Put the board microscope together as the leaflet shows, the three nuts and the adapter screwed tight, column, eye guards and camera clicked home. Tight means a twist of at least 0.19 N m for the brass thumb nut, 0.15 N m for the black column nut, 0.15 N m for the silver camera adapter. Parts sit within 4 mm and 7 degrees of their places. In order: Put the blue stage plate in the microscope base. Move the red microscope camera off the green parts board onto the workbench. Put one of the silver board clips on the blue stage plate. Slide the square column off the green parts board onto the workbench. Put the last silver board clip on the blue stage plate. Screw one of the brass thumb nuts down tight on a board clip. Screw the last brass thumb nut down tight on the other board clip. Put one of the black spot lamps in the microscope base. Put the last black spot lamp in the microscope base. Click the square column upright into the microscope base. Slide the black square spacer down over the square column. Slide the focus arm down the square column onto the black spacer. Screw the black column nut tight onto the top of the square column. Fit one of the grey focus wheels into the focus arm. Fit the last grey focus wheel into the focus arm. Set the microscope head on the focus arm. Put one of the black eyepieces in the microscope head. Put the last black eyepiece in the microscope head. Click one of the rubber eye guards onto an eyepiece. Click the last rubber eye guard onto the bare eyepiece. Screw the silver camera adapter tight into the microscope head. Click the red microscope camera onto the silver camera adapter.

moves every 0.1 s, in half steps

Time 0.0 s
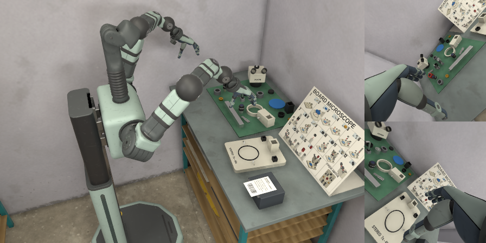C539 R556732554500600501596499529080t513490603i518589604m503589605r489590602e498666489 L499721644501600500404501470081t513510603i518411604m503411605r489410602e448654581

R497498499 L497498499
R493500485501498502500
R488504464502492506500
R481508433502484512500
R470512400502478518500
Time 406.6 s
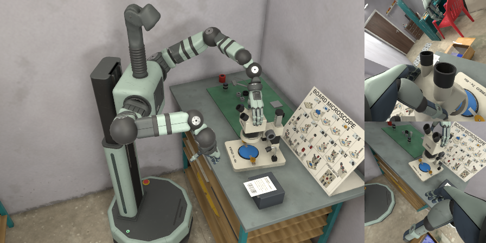C539 R510743481455588515583535544080t513490603i518589604m503590605r489590602e445683458 L568746547498600497489503599081t514511603i518409602m503411606r489411603e527690629

L497502503t495481502m501520500
L497500503
hold
L497492503
hold
hold
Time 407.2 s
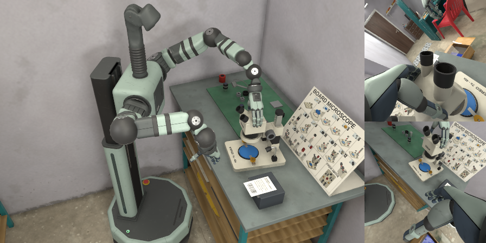C539 R510743481455588515583534544080t513490603i518589604m503590605r489590602e445683458 L568748547498600497489503599081t514511603i518409602m503411606r489411603e527690629

L497504503
L497516503
L497526503t494481502r502511502
L499526503
L497520503
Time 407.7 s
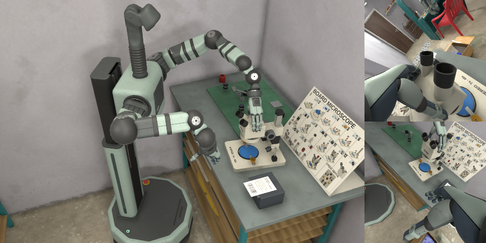C539 R510743481455588515583534544080t513490603i518589604m503590605r489590602e445683458 L568755547497600497489502599081t513511603i518409602m503411606r490411603e528693629

L497508503
L497500503
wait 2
L497494503
L497500503t497486503i500509503m501515501r501508502
L497498503t498495501i500503501m500505501r500503501
L497496505t500499500i500499500m500499500r500499500
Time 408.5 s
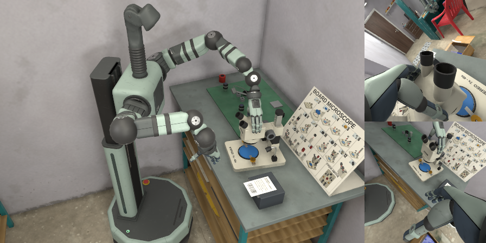C539 R510742481455588515583534544080t513490603i518589604m503590605r489590602e445683458 L568757547498600497489503599081t513512602i518408602m503410606r490410602e529694629

Lt500499500i500499499
Lt500501500m500499499r500499499
Li500500499
Lt500502499i500497498m500497498r500497498
Lt500505497i500491494m500493495r500495497
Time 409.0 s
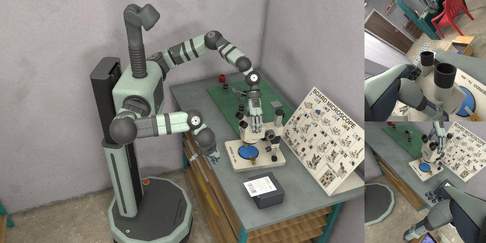C539 R510742481455588515583534544080t513490603i518589604m503590605r489590602e445683458 L568756547498600497489503599081t514514602i518405599m503407604r490407601e529694629

Lt499511494i500485491m500490493r500490494
Lt500510494i500487492m500492494r500491494
L497496503t500505496i500493495
L499484503t498500499i500499499
L499468503t499499500i500501501
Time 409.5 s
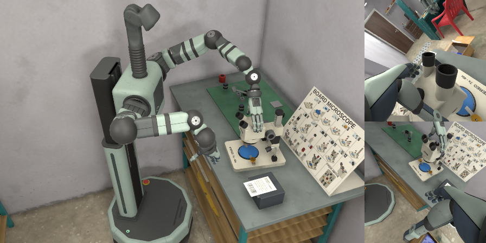C539 R510742481455588515583534544080t513490603i518589604m503590605r489590602e445683458 L568754547498600497489503599081t512524596i518392591m503398598r490397594e529694629

L499464503i500502502
L497468503i500502502
L497480503i500503502
Li500503502
Li500503502
Li500503502
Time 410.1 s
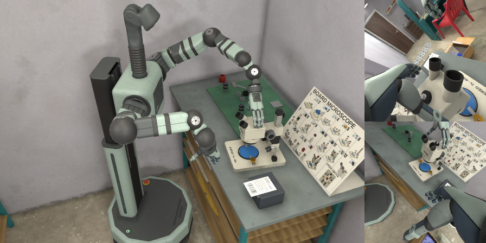C539 R510742481455588515583534544080t513490603i518589604m503590605r489590602e445683458 L568749547498600497489503599081t512523596i518396594m503397598r490397594e527690629

Li500502502
hold
Li500501501
Lt500497502i501504503m500502501r500508503
Lt501493504i501508506m501506504r500535504
Lt500490506i502510506m502510506r501563483
Lt501490505i501510505m502511506r502557461
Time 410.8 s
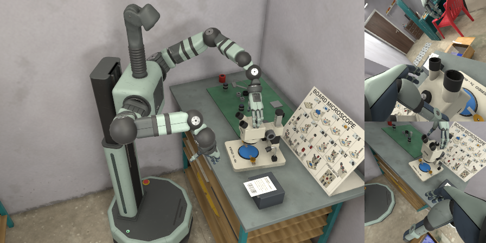C539 R510742481455588515583534544080t513490603i518589604m503590605r489590602e445683458 L568749547498600497489503599081t513517600i519404601m504403601r489435597e527690629

L499498503t502494503
Lt500497502
hold
Lr500500495
L496496508500498500500t500497501i500507502m500503501
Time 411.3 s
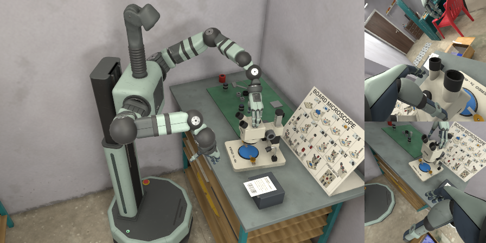C539 R510742481455588515583534544080t513490603i518589604m503590605r489590602e445683458 L568749547498600497489503599081t513511603i519411604m505410605r492467558e527690629

L491488524503490497500t500494501i500510501m500506500
L486480549509478495500t500491501i500512501m500509500
L482472581513464494500t500490501i501511500m500511500
L479470612517452493500t500490500i501511500m500511500
L485480629515446493500t500489500i500506500m500511500
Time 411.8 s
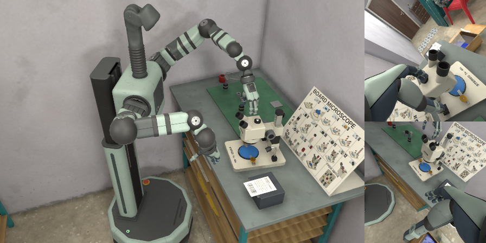C539 R510742481455588515583534544080t513490603i518589604m503590605r489590602e445683458 L565744564502600506463495593061t513499605i520428605m505423605r492466555e520683643

L491490635511444494500t500489500i500505500m500510500e458492587
L500496639505442496500t500495500i500504500m500505500
L507502639501442497500t500496500m500504500
L512514635497444497500t500497500
L512530624495446497500t500487499i499506500m500507499r500500498
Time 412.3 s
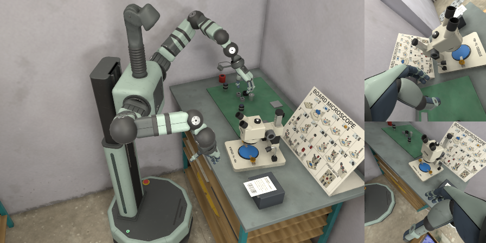C539 R510742481455588515583534544080t513490603i518589604m503590605r489590602e445683458 L565744601501600510421495561043t513489605i520434605m505433605r492466555e508685667

L511558599493456498500t500499500i499500500m500501500r500499500
L511584574493466498500i500499500m500499500r500500501
L512598557496472499500r500500501e502560533
L511602547496476499500
L507600542495480497500
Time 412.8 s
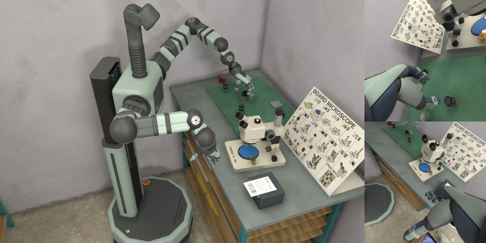C539 R510742482455588515583534544080t513490603i518589604m503590605r489590602e445683458 L569766621499600504405498532041t513488605i520434605m505434605r492466556e505699679

L506590538495482497500
L503568528496486499500
L502544518497490499500
L501520508
L499504503
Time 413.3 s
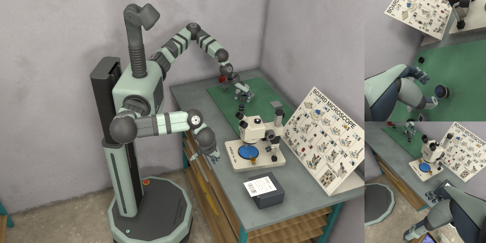C539 R510742482455588515583534544080t513490603i518589604m503590605r489590602e445683458 L570783627500600501402500521041t513488605i520434605m505434605r492466556e505707681

hold
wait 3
L499498498
hold
hold
hold
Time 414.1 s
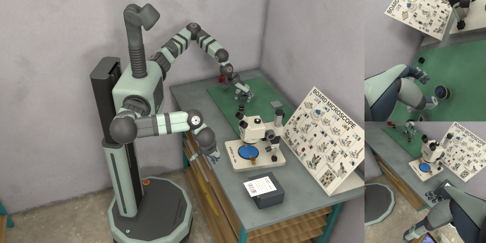C539 R510742482455588515583535544080t513490603i518589604m503590605r489590602e445683458 L571782627500600501402500521041t513488605i520434605m505434605r492466556e505707681

L497512499
L496528499
L496540499
L496542499498502501500
L496538501
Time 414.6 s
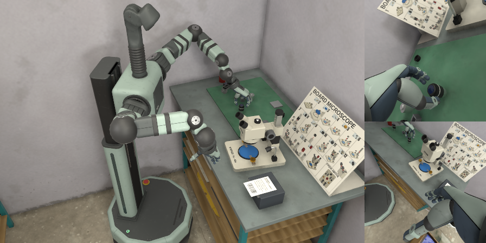C539 R510742482455588515583534544080t513490603i518589604m503590605r489590602e445683458 L570789627500600501402500521041t513488605i520434605m505434605r492466556e507709680

L496526501
L498512501
hold
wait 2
Lt500495500i500504500m500503500
Lt500494500i500505500m500505500
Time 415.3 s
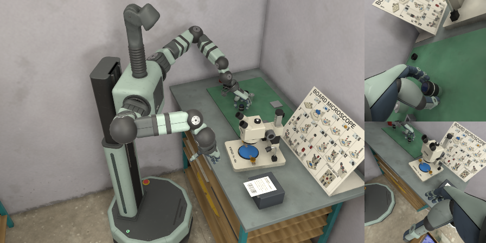C539 R510742482455588515583534544080t513490603i518589604m503590605r489590602e445683458 L570794627500600500402500522040t513487605i520435605m505434605r492466556e508711680

Lt500494500i500505500
Lt500495500i500505500m500505500
Lt500495500i500505500m500505500
Lt500496500i500505500m500505500
Lt499500500i500505500m500505500
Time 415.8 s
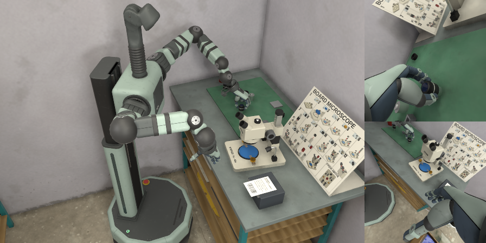C539 R510742482455588515583534544080t513490603i518589604m503590605r489590602e445683458 L570794627500600500402500522026t513480605i520442606m505442605r492466556e508711680

Lt500493498i500503499m500502499
L496500501t501480494i499508497m500507497r500500498
Lt503468488i498513496m499512495
Lt504468487i498515495m499514494r500500497
Li498516495m499515494
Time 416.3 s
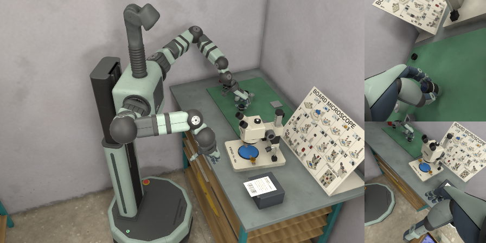C539 R510742482455588515583535544080t513490603i518589604m503590605r489590602e445683458 L570794627500600500402500522022t513478604i520443605m505442605r492466554e508711680

L500492500m500516493r500500498
L500480500r500500498
L498470501r500500498
L496470501
L497476499r500500498
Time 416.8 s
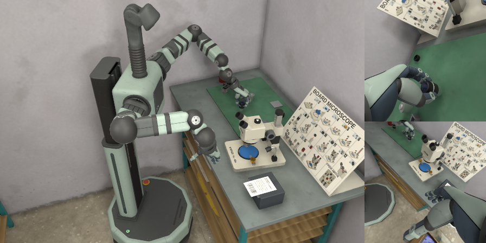C539 R510742482455588515583535544080t513490603i518589604m503590605r489590602e445683458 L570789627500600500402500522021t513477604i521444605m505442605r492466550e506709681

hold
hold
Li496516494r500499498
hold
L497486499501500497500
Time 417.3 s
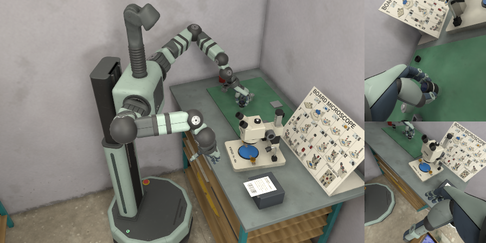C539 R510742482455588515583535544080t513490603i518589604m503590605r489590602e445683458 L570788627500600500402500522022t513477604i520444605m505443605r492465548e506708681

L495468491501502497500e498496501
L492438482503506497500r500499499
L489408472506510494500
L488384462508514491500
L485376461508514493500
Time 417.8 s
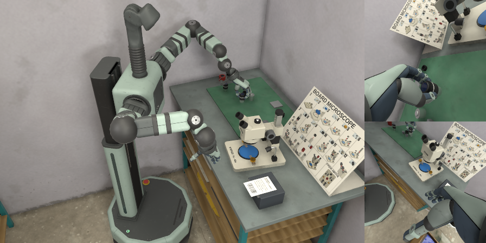C539 R510742482455588515583535544080t513490603i518589604m503590605r489590602e445683458 L568769621505600504404504529022t513477604i520444605m505443605r492464547e505701680

L485372461508514493500
L487372460508514493500
L484378449510518491500
L476392432511524488500e498438454
L469418411515532482500e505444444
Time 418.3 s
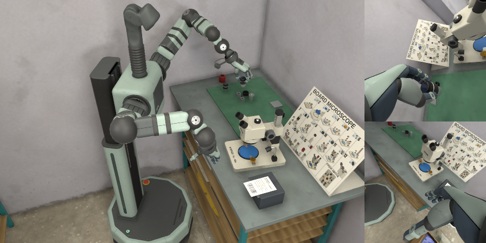C539 R510742482455588515583535544080t513490603i518589604m503590605r489590602e445683458 L564736607515598511411509545022t513478604i520444605m505443605r492464546e503683671

L465454390520538477500e515446428
L460482376524544476500e521448415
L459496370524546476500e522454405
L457500371523546474500e520462399
L455502374523546474500
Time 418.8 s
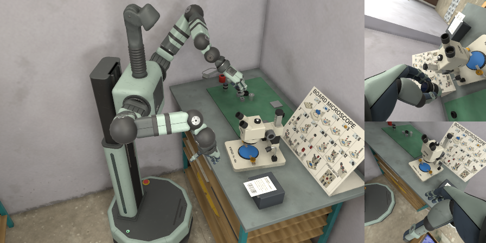C539 R510742481455588515583535544080t513490603i518589604m503590605r489590602e445683458 L555730574543588519439513578022t513478604i520444605m505443605r492464546e507669647

L457506377522546476500
L459514379522546476500
L462522388520542477500
L466528402519538479500e509510409
L478528425513530483500
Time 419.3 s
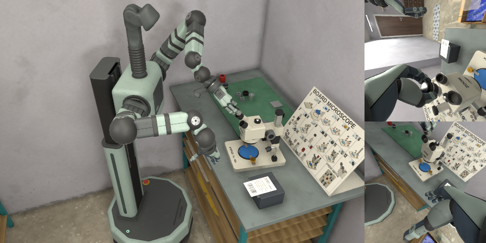C539 R510742481455588515583534544080t513490603i518589604m503590605r489590602e445683458 L546733545566574515473505596022t513478604i520444605m505443605r492464546e508666619

L495524458507518489500
L503518484503508495500
hold
hold
hold
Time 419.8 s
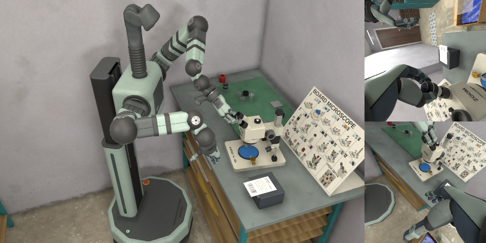C539 R510742481455588515583534544080t513490603i518589604m503590605r489590602e445683458 L546738536573568510485500599022t513478604i520444605m505443605r492464546e510668613

hold
hold
Lt502470487
hold
L497500505
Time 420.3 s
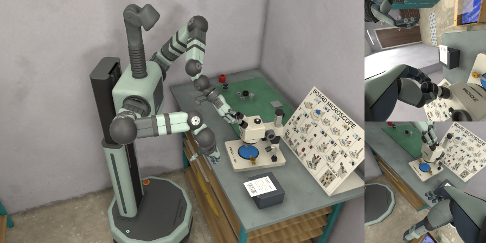C539 R510742481455588515583534544080t513490603i518589604m503590605r489590602e445683458 L546738536572568510485501599022t513478604i520444605m505443605r492464546e510668613

hold
L499498504
hold
hold
L503500501
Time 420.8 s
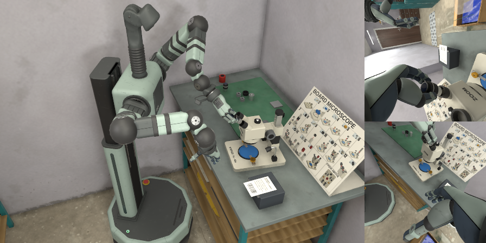C539 R510742481455588515583534544080t513490603i518589604m503590605r489590602e445683458 L546738536572568510485501599022t513478604i520444605m505443605r492464546e510668613

L506504498502498499500
L506506500
L505504503
L503504503
L503504503
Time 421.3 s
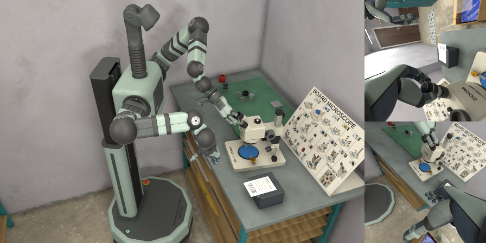C539 R510742481455588515583534544080t513490603i518589604m503590605r489590602e445683458 L548740536572568512484500599022t513478604i520444605m505443605r492464546e510669612

L503504503
L503504503
hold
hold
hold
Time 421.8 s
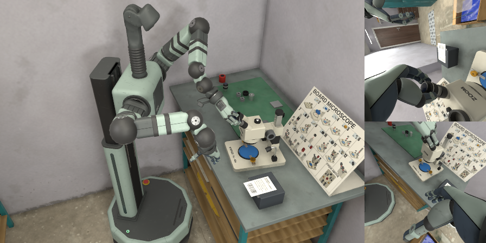C539 R510742481455588515583534544080t513490603i518589604m503590605r489590602e445683458 L549740536572568512484500599022t513478604i520444605m505443605r492464546e511670612

L506506504
L513512506
L514512506
L512510505
hold
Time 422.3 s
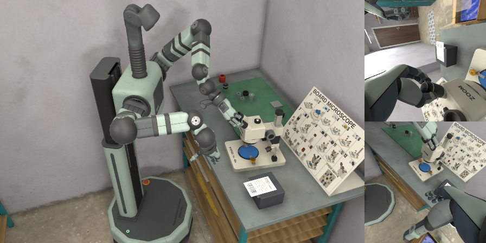C539 R510742481455588515583534544080t513490603i518589604m503590605r489590602e445683458 L552743536572568512484500599022t513478604i520444605m505443605r492464546e513672612

L499500504500500500500
hold
hold
Lt502477492i499513496m500512495
Lt500492498i500504499m500504499
Lt500501500i500499500m500499500
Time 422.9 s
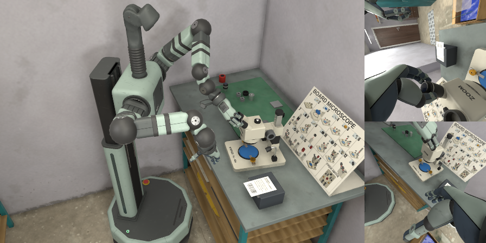C539 R509742481455588515583534544080t513490603i518589604m503590605r489590602e445683458 L551743536572568512484500599023t512479604i521443605m505442605r492464546e513672613

Li499499500
Li499499500
Lt500501500m500499500
Lt500503500i500498500m500497500
Lt500508500i500493500m500493500r500501503
Lt500508500i500490500m500492500r500502505
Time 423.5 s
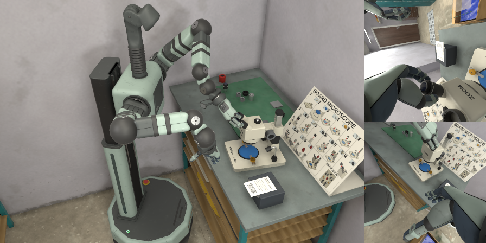C539 R510742481455588515583534544080t513490603i518589604m503590605r489590602e445683458 L552744537572568512484499599035t512484604i520437605m505436605r492465548e513672613

Lt500505500i500493500m501495500r500502506
Li500499500m501499500r500501505
Lr500500504
L496498501m500501500
L489490499
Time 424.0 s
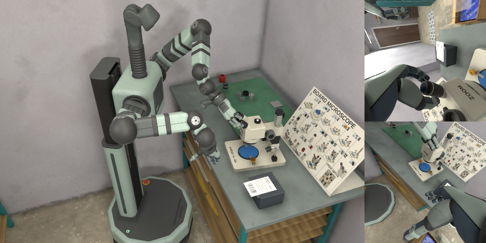C539 R510742481455588515583534544080t513490603i518589604m503590605r489590602e445683458 L551743536572568512484499599041t512488604i520434605m505433605r492466555e513672612

L479482500r500500501
L477480499498500501500
L479482500
L488490502
hold
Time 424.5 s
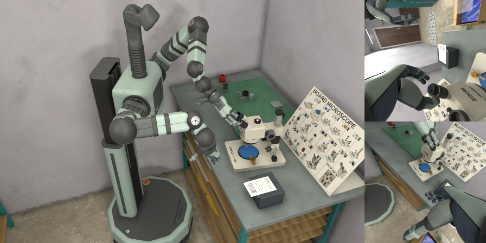C539 R509742481455588515583534544080t513490603i518589604m503590605r489590602e445683458 L547740536572568511484500599041t512488604i520434605m505434605r492466556e510669612

L499498503
hold
hold
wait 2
L496498501
hold
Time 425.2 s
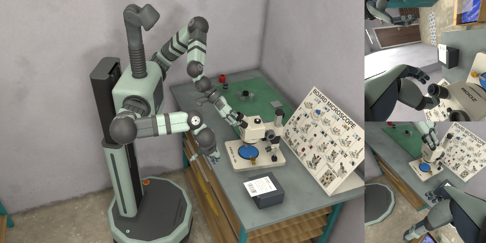C539 R510742481455588515583534544080t513490603i518589604m503590605r489590602e445683458 L547739536572568511484500599041t512488604i520434605m505434605r492466556e510669612

hold
L499498503
hold
L502488506500498500500
L504468511499496503500e499494515
L511438522497490505500e491486530
L522410537494482508500
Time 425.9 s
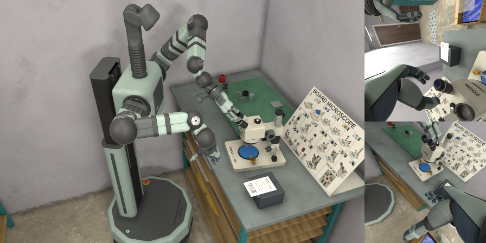C539 R510742481455588515583534544080t513490603i518589604m503590605r489590602e445683458 L549733538570570513481501598041t512488604i520434605m505434605r492466556e509667616

L537412562489468512500
L548442592485450518500
L559470611482438523500
L563488618478434524500e509510548
L561494623478434522500e513514546
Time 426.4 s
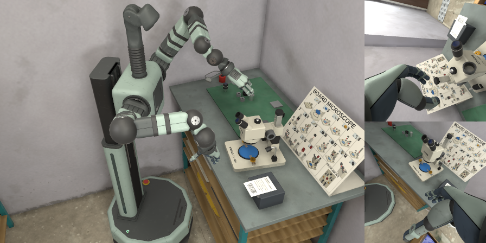C539 R509742481455588515583534544080t513490603i518589604m503590605r489590602e445683458 L562719562546584529438507578041t512488604i520434605m505434605r492466556e506664630

L554498628479434519500e496502541
L540496632480432517500e482492535
L524496635480430511500e473488534
L514496636479428507500e468486531
L509498640481428506500e469488529
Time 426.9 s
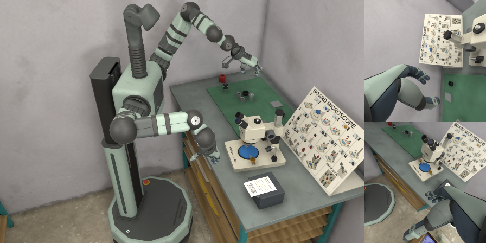C539 R509742481455588515583534544080t513490603i518589604m503590605r489590602e445683458 L571719598513595529403507523041t512488604i520434605m505434605r492466556e501663641

L508498638481428506500e474490523
L507498639480428504500e477492520
L498498639482428502500e476490516
L483498638485428500500e470486510
L470498636488428495500e466484505
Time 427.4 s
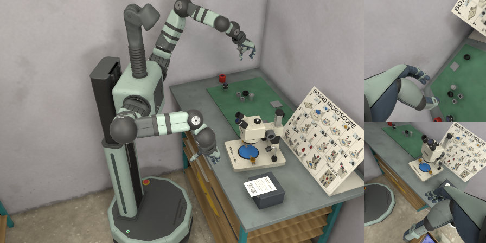C539 R510742481455588515583535544080t513490603i518589604m503590605r489590602e445683458 L570719635495599513411501455041t512488604i520434605m505434605r492466556e493660647

L459498633491430492500e468486504
L454498630493430492500e469486495
L453502628493428492500e480488490
L457522615494436494500e496498501
L464556591496452495500e512514524
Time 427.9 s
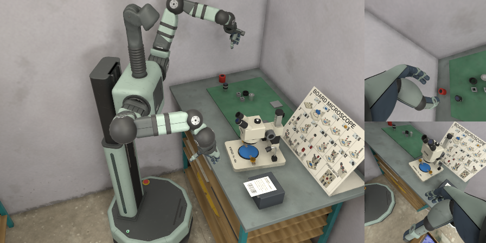C539 R509742481455588515583534544080t513490603i518589604m503590605r489590602e445683458 L559721669497600502456500410041t512488604i520434605m505434605r492466556e485657648

L475588560499468496500
L485606532499484498500
L490610516500492500500
L490610509502494499500
L490610509501494497500
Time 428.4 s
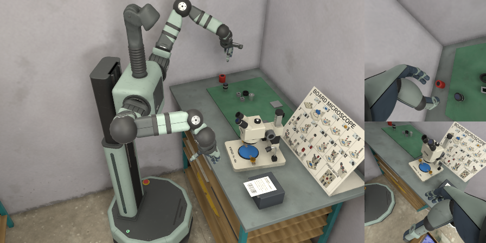C539 R510742482455588515583534544080t513490603i518589604m503590605r489590602e445683458 L555749679498600501473500404041t512488604i520434605m505434605r492466556e494665657

L492612509499494498500
L491610511499494498500
L491604511e552556517
L492586509500496500500e543552516
L496560506
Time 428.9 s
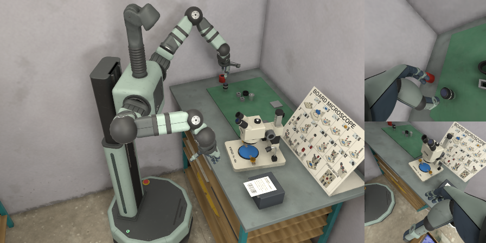C539 R510742482455588515583534544080t513490603i518589604m503590605r489590602e445683458 L553777681499600500478500403041t512488604i520434605m505434605r492466556e507679662

L497534503499498498500
L496512501
hold
hold
hold
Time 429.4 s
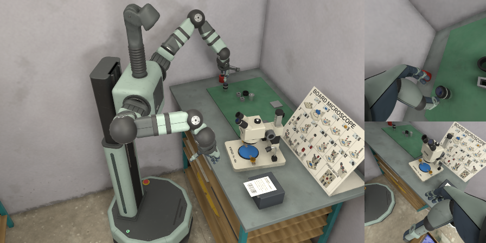C539 R510742482455588515583534544080t513490603i518589604m503590605r489590602e445683458 L553782681500600500479500402041t512488604i520434605m505434605r492466556e509681663

hold
hold
L499500498
hold
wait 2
L497512499
